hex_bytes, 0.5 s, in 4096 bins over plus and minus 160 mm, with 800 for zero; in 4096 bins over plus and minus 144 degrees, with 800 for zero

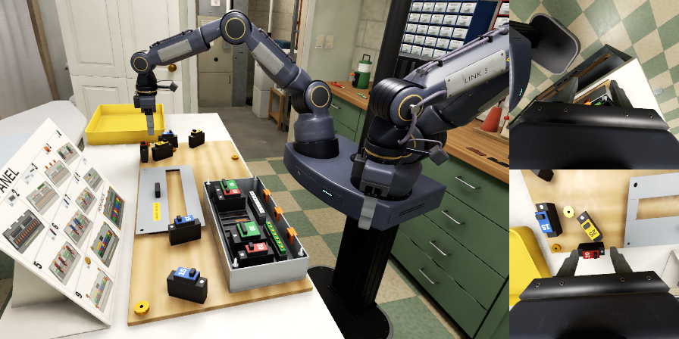R -342 398 1062, 1 100 0, 28 0 -96, 60. L 243 348 520, 0 100 -1, -42 -1 -91, 60. Base. Camera 532, 3 45 89, 100 -6 0

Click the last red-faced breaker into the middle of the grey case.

6D178692B7FE7FE8087567FC7FC80080080080073F800800800
